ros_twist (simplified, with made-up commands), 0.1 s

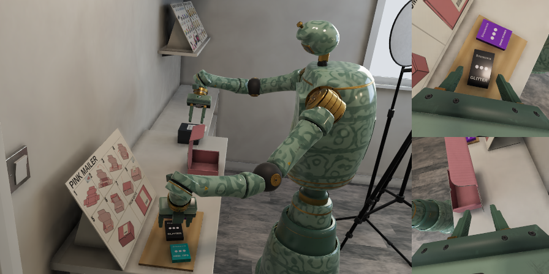R 566 -108 991, -2 61 -79, 100 8 4, 44. L 499 512 855, 17 -41 -90, -94 -34 -3, 75. Base. Camera 269 1468 1551, 14 -92 -37, -98 -18 7

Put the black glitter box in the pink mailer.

right_twist: {linear: {x: 0.000, y: 0.000, z: 0.000}, angular: {x: 0.00, y: 0.00, z: 0.00}}
right_gripper: {position: 0.044}
left_twist: {linear: {x: -0.001, y: -0.005, z: -0.002}, angular: {x: 0.01, y: 0.04, z: -0.01}}
left_gripper: {position: 0.075}
cmd_vel: {linear: {x: 0.000, y: 0.000}, angular: {z: 0.00}}
